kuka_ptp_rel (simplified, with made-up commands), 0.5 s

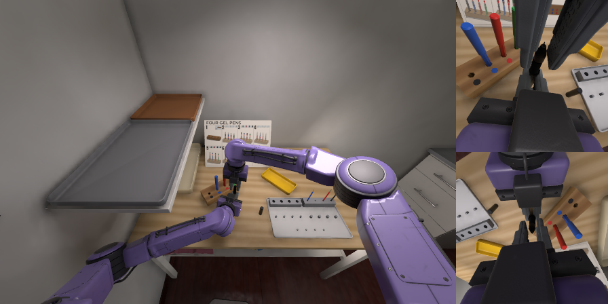R joints 102 8 67 73 -46 -88 -87, 544 4 941, 0 0 -100, 13 99 0, 20. L joints 35 27 111 108 -32 75 -135, 546 3 871, 84 -21 -50, -24 -97 0, 11. Torso joints 768. Base. Camera 135 6 1493, 76 5 -65, 7 -100 0

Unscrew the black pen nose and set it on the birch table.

R: PTP_REL {A1 6.94, A2 -4.46, A3 -10.87, A4 -0.34, A5 9.01, A6 7.90, A7 53.31}
L: PTP_REL {A1 -0.06, A2 -0.01, A3 -0.02, A4 -0.09, A5 -0.05, A6 -0.11, A7 0.09}
L: GRIP(0.3)
